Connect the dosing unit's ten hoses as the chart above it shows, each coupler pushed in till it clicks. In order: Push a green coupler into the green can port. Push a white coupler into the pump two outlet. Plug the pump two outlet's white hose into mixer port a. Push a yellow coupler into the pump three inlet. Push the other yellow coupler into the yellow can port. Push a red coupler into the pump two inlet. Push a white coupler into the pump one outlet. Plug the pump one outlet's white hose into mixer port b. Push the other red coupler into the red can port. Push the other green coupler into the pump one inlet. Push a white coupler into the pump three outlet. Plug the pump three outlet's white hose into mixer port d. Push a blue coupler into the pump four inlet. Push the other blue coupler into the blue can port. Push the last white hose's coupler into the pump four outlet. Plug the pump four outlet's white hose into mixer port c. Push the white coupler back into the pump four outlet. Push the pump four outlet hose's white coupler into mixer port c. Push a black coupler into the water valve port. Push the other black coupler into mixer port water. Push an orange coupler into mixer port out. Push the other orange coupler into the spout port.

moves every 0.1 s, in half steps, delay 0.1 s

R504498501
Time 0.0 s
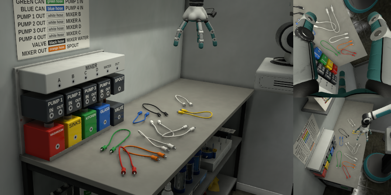C517 R553550613500600500459500409158t500410647i585472647m553573647r447573647l415472647e646451594

R500506506498508499500t500504500i496501500m498497500r502497500l504501500
R495518515494520498500t500507500i493502500m496494500r504494500l507502500
R487532525492536497500t500510500i491503500m494492500r506492500l509503500
R481544534491550497500t500510500i491503500m494492500r506492500l509503500
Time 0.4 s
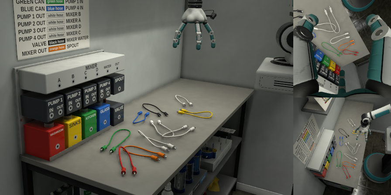C517 R552553614501600497449498414152t500416647i580474647m549568647r451568647l420474647e644451595

R480554537488560493500t500508500i490503500m494492500r506492500l510503500
R479560541486564493500t500506500i490503500m494492500r506492500l510503500
R478560543488566493500t500505500i490504500m494491500r506491500l510504500
R480560544489568494500t500506500i490504500m494491500r506491500l510504500
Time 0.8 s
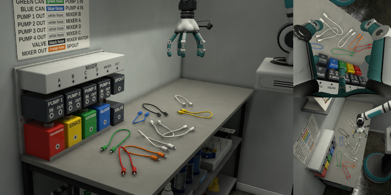C517 R547566622503599487416495446128t500427647i567478647m542558647r458558647l433478647e631453600

R480562542489568494500t500507500i490504500m494491500r506491500l510504500
R479562541488566491500t500508500i489503500m493491500r507491500l510503500
R478562543488566491500t500508500i489503500m493491500r507491500l511503500
R478562543490566492500t500508500i489503500m493491500r507491500l511503500
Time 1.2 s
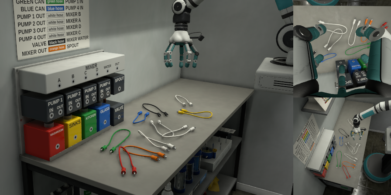C517 R541580631500597477400499496104t500436647i555482647m534547647r466547647l445482647e618458608

R481558540490562492500t500508500i489504500m493491500r507491500l511504500
R483554536490558492500t500508500i489504500m493491500r507491500l511504500
R485544531492548493500t500509500i489504500m493490500r507490500l511504500
R490532522495534496500t500510500i489503500m493490500r507490500l511503500
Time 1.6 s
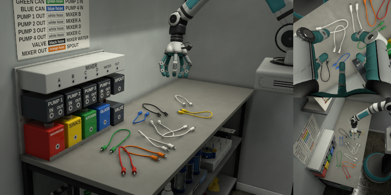C517 R536593639495595470409508541079t500446647i542487647m526536647r474536647l458486647e607466618

R495518513498520499500t500511500i489503500m493490500r507490500l511503500
R501504504500508500500t500511499i489504499m493491499r507491499l511504499
Rt500511499m496495499r504495499l511504499
Rt500511500i494502500m497495500r503495500l506502500
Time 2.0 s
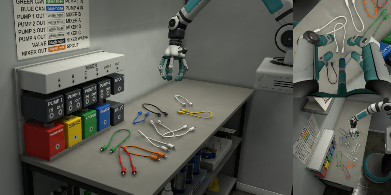C517 R535596642492595470415510552052t500459647i529491647m518525647r482525647l471491647e605469621

Rt500511500i495501500m497496500r503496500l504501500
Rt500511500
Rt500504498i492502497m495494497r505494497l508502497
R504498501t500511495i482506491m488484491r512484491l519506491
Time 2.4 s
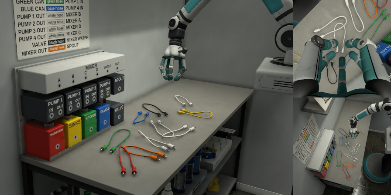C517 R535596642492595470415510552035t500473646i523492647m515520647r485520647l476492647e605469621

Rt500502501i501500501m501500501r500500501l499500501
Rt500504499i497501498m498497498r502497498l503501498
Rt500497502i510497504m506508504r494508504l490497504
Rt500498501
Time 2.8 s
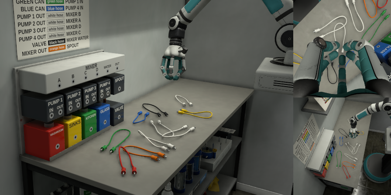C517 R535596642492595470415510552022t500478645i516495644m510514644r490514644l484495644e605469621

Ri506498503 B500501500
Rt500499501 B501506499
B502514498
R501498496 B502524498
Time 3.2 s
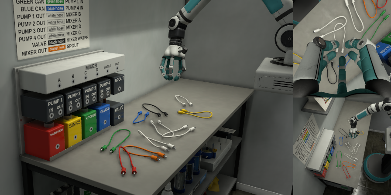C517 R535596641492595470415510552032t500475646i523492647m514519646r486519646l477493646e604469620

B503534497
B504542495
B505549495
B506556494
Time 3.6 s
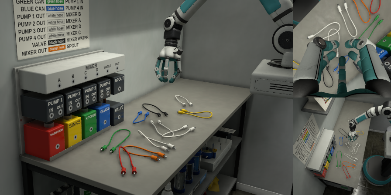C517 R527596628492595470416510553032t500475647i523492647m514519646r486520646l477493646e598468609

B507561493
B507564493
B507566494
B507567493
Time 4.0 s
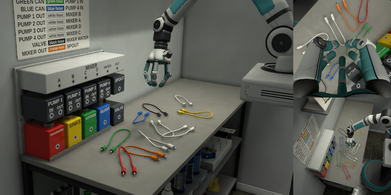C517 R514596607491595470417510555032t500475647i523492647m514519646r486520646l477493646e585468587

B507566493
B507564493
B507561494
B506556494
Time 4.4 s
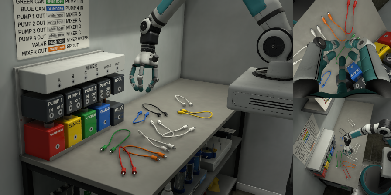C517 R499596585491595470418510557032t500475647i523492647m514519646r486520646l477493646e570468563

B505549495
B504542495
B503534496
B503525497
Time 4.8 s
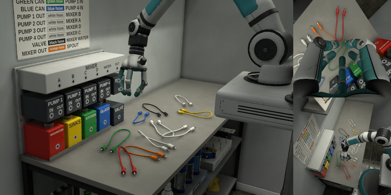C517 R489596570490595471419510558032t500475647i523492647m514519646r486520646l477493646e558468546

B502516499
hold
hold
hold
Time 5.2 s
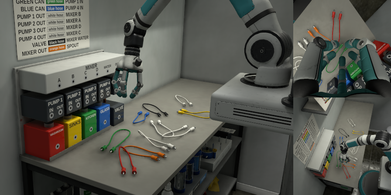C517 R486596565490595471419510558032t500475647i523492647m514519646r486520646l477493646e554468540

hold
hold
hold
hold
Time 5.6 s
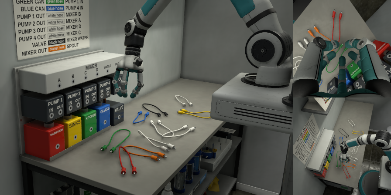C517 R486596566490595470419510558032t500475647i523492647m514519646r486520646l477493646e554468540

hold
R495518507
R486544516498500499500
R477568523
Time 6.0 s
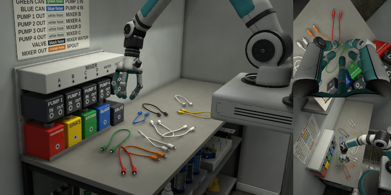C517 R485599566490595470419510558032t500475647i523492647m514519646r486520646l477493646e553469540

R470586530499500497500
R466598534
R464602536501500503500
R467604533
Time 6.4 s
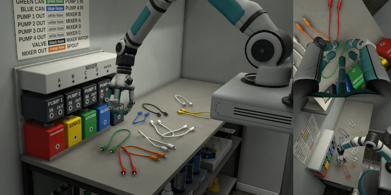C517 R477619573492595469419512558032t500475647i523492647m514519646r486520646l477493646e541484550

R473602528
R482594519503502503500
R493584508
R499566502
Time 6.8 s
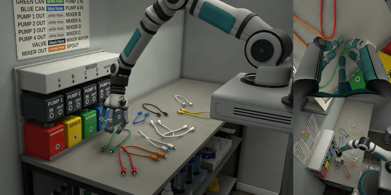C517 R472641579491595470419511558033t500475647i523492647m514520646r486520646l477493646e532503557

R502546501
R502522501
R502506501
hold
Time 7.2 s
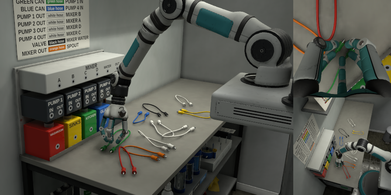C517 R471650579490595470419510558033t500475647i523492647m514520646r486520646l477493646e529511559

hold
R504512499
R505528498
R504534499500502500500
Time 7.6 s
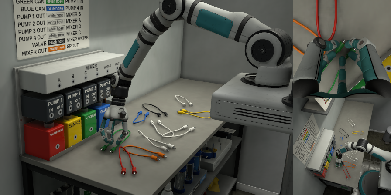C517 R472652579490595470419510558033t500475647i523492647m514520646r486520646l477493646e529512559

R503532499
R503528499
R503524499
R504514499
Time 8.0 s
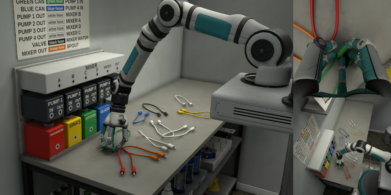C517 R472659579490595470420510559032t500476647i523492647m514520646r487519645l478492645e528518560

R505512498t500502500m499499500r499501502
R503512497t500505500m498497500r500498502l501502502
R503512497500500500500
Ri498500499m498497500l501502502
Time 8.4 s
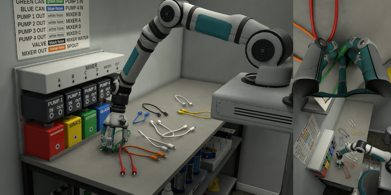C517 R472659579490595471420509559026t500479647i526492647m513518646r490516645l482492645e528519561

R504510495t500502499i494502498m498497499r499499500l499501500
Rt500506496i486505494m494492495r503494496l505504496
R504510495497500501500t500510494i481506491m492488492r506490493l510505493
R504508499488500504500t500512493i476508487m490486489r510486490l516506490
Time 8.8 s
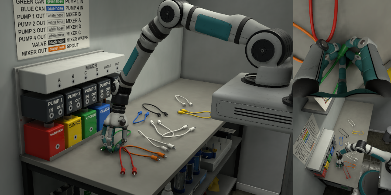C517 R472660579489595470420509559016t500484644i525492646m509512644r491514644l484494644e528519560

R506506502476500506500t500507496i479507490m494492494r507489493l512505493
R507502505471500509500m494492494
R507500505472500511500t500508496i479507489m493491494r507488493l512506493
R506500502482500508500m493491493l512506493
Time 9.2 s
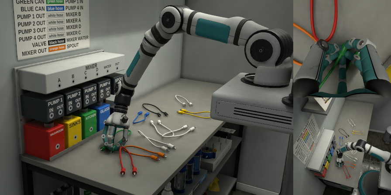C517 R472660579484588455419515557013t500485643i521493645m508511643r492513643l485494643e530524565

R504496499i484505492
R503478497i483505491m492491493r506487492l512506493
R503456499t500509495i482506490m492490492r507486491l514506492
R502450501t500508495i484505491m493491493r507487491l512506492
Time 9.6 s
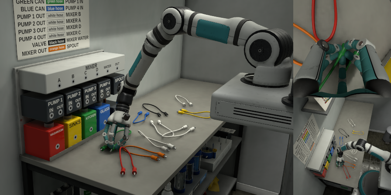C517 R472657579482585450419516556013t500486644i520493645m508511643r492513643l485494643e532525567

R503460499
R503476499m493492493
hold
hold
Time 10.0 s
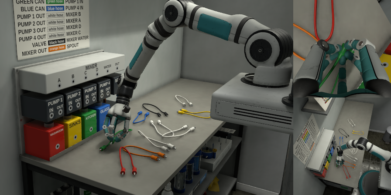C517 R472650579482585450419515556013t500486644i521493645m508511643r492513643l485494643e533518566

hold
R511486510497512501500
R519470524497526503500
R529454538496542505500
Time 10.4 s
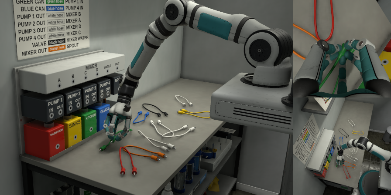C517 R473648581478584451423516561013t500486644i521493645m508511642r492513643l485494643e534517567

R535442549495552507500
R543434558495560507500m493492494r506486491
R546432561496564505500
R550438567496566505500i483505490m492492493r507485490l514507491
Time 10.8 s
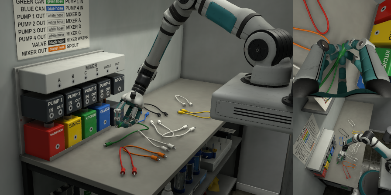C517 R481635593456581462453515587013t500486644i521493645m507511643r491513643l485494643e544503570

R553450570496566505500t499510493i480506488m491489491r509483488l516508489
R555462576497566503500t499512492i477507486m489487489r510481486l518509487
R558472579497566501500t499513492i476507485r511480485l520509486
R562476582497566501500t499513492m489487489
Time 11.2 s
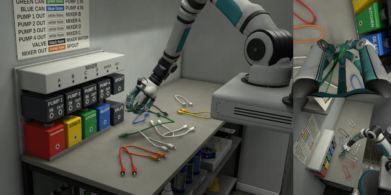C517 R492625610440579487501517598012t500486643i520494645m507511642r491513643l485495643e557490571

R560480581497566501500t499513492
R545494570494566500500t499512492
R525512549489562500500t499512492
R486542510487550500500t499512492
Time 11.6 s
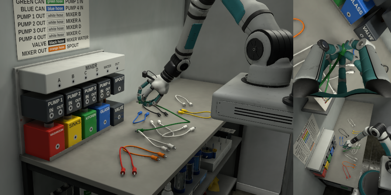C517 R503623627440579514548522585012t500486643i520494645m507511642r491513643l485495643e565486572

R454566475484536498500
R444564460481522493500t500514492i474508483m489484487r513481486l520507487
R449546464483510488500
R463526472487502483500
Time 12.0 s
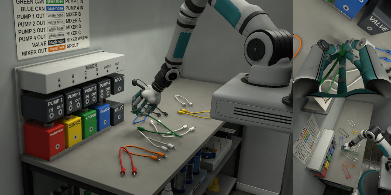C517 R494636623447583517568530567012t500486643i520494645m507511642r492513643l486494643e556493572

R472514477492500480500
R474510478499498480500t500512493i476508485m490486489r511483487l518507488
R469508474508498479500t500508495i481506489m493490493r508488491l513505492
R449514460525494477500
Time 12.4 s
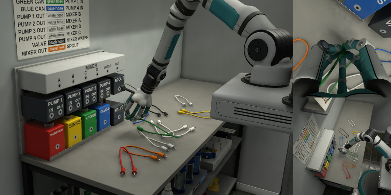C517 R488640618459590513572522566012t500486644i521494646m507511643r492513644l486494643e548496569

R426524441544488478500
R434524442542488485500t500510494i479507487m491487490r510485489l516506490
R456516456529492496500t500512492i476508485m490485488r511483487l518507488
R468510471521496501500
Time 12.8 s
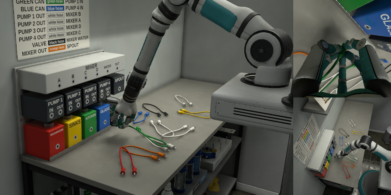C517 R474644609470589535568494573012t500486644i521494646m507511643r492513644l486494643e535499558

R473510475518496504500t500508495i481506489m493490492r508487491l513505492
R477508481513498511500
R479508482504498518500
R478508485497500520500
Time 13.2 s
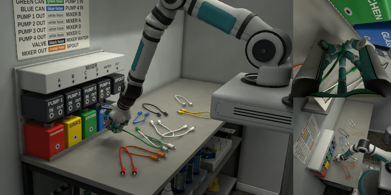C517 R468646604464582544567490574012t500486644i520493646m507511643r492513644l485494643e529503552

R478508490492500521500
R479506492489500519500
R481504495486502516500
R481504499483502513500
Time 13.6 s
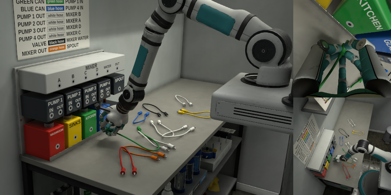C517 R462648601452579539567504574012t500486644i520493646m507511643r492513644l485494643e528506553

R481506499483502511500
R479504499486502510500
R482504498491502507500
hold
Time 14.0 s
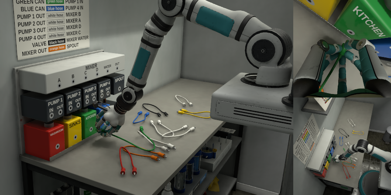C517 R457650601447579531568517571012t500486644i520493646m507511643r492513644l485494643e528509556

R501498498
hold
hold
R500498500t500506497i485505492m494493495r506490494l510504494
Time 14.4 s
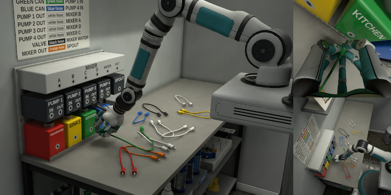C517 R456650601446578531568519571012t500486644i520493646m507511643r492513644l485494643e528509556

R497498503t500503498i488504494m497496497r504493496l507503496
R494498504499500502500t500501500i491503496m498498499r502496498l504502498
R492498505t500501500i493502497m499499499r501497499l502502499
R492498505t500499500i495502497m500500499r500498499l502501499
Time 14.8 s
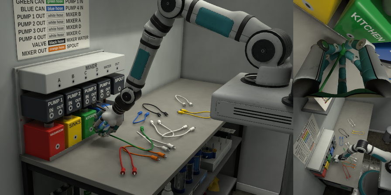C517 R455650602446578531568519571014t500485644i521493646m508511643r491513644l485494644e528510556

R492498505i496501498m500501500l501501499
R492498505i497501498m501501500r500498499
R492498505t500499500m502501501r500499499l500501500
R494498504
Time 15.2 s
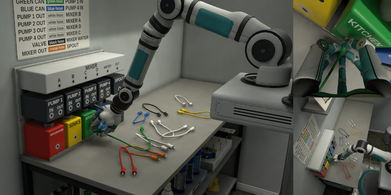C517 R452650603446578531568519571016t500484644i520493646m508513643r490514645l483494644e527511556

R495498502502502505500t500499501m501501501r500499500
R497496501509502516500t500500501m500500501r501498500
R500494500514500526500t500501500i497501499r502498499l502500499
R501496503511500521500m499499499r503497498l503500498
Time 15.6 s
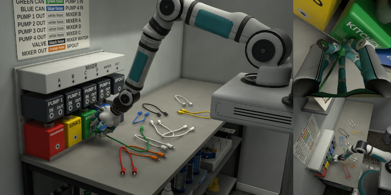C517 R451650603440572534567521571019t500483645i518494644m510513644r488515646l482495645e527513556

R499496502507500511500l503500499
hold
hold
R502498501500500500500
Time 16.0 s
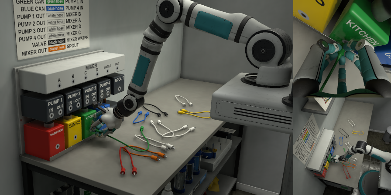C517 R451649603435566537565523572017t500484645i517494644m509512643r489515645l482494645e526515557

hold
hold
Ri499500500
hold
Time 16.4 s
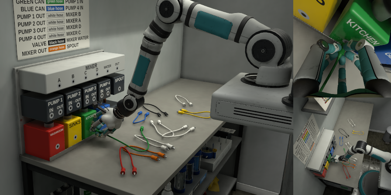C517 R451650603435567537565523572017t500484645i517494644m509512643r490514645l483494645e526514557

hold
R500496500502500505500
R499494502508500514500
R497494503511498521500
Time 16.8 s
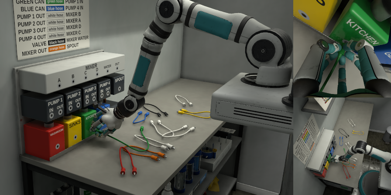C517 R451649603434564538565524573017t500484645i516495644m509512643r490514645l483494645e526515557

R497496503516498527500
R497500503516500531500l503501499
R499502504516500531500
R499500504516500527500
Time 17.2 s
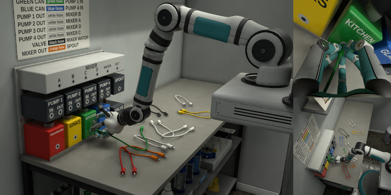C517 R451649603423546544559528576017t500484645i516495644m509512643r490515645l482494645e525522558

R499498502509500516500
hold
hold
hold
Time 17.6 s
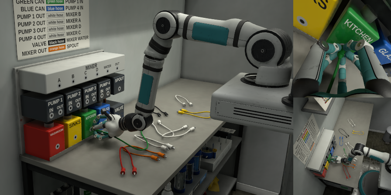C517 R450649604419536546556529577017t500484645i516495644m509512643r490515645l482494645e524528559

hold
hold
hold
hold
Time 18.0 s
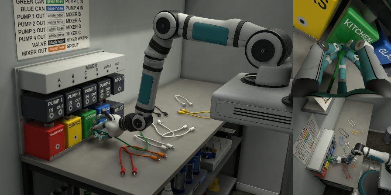C517 R450649604419536546556529577017t500484645i516495644m509512643r490515645l482494645e524528559

hold
hold
hold
hold
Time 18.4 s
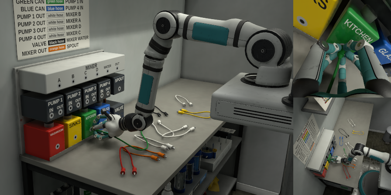C517 R450649604419536546556529577017t500484645i516495644m509512643r490515645l482494645e524528559

hold
hold
hold
hold
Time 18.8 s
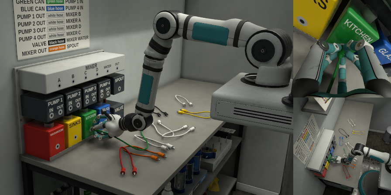C517 R450649604419536546556529577017t500484645i516495644m509512643r490515645l482494645e524528559

R502498501501498503500t500505497i494502496m496495497r505492495l509503495
R502502501505496510500t500513492i483506489m490485489r512482487l520507487
R501502503508496514500t500520487i474509480m484478480r518474477l530510477
R497500503505498508500t500515490i484506488m487483485r514479483l524509483
